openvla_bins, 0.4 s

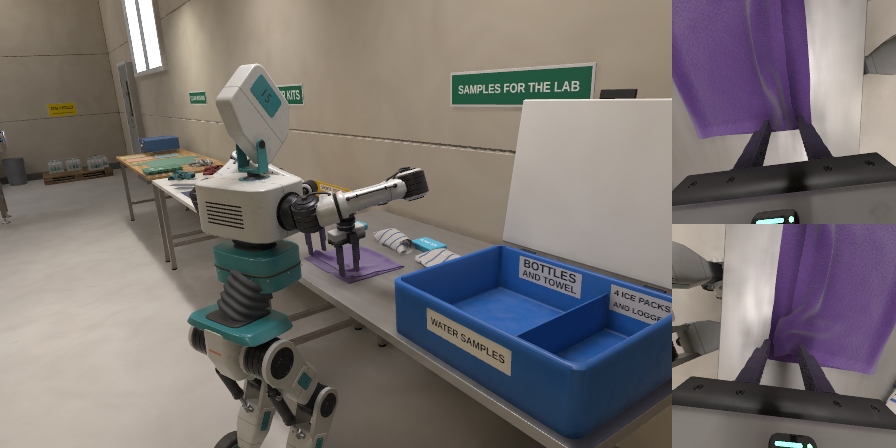R 48 166 1744, 8 92 38, 84 -27 47, 50. L -76 106 1986, 13 94 31, -84 27 -47, 50. Base. Camera 687, -7 -96 -28

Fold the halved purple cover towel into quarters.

128 123 122 127 128 128 100 124 123 124 128 128 128 99 128 128 128
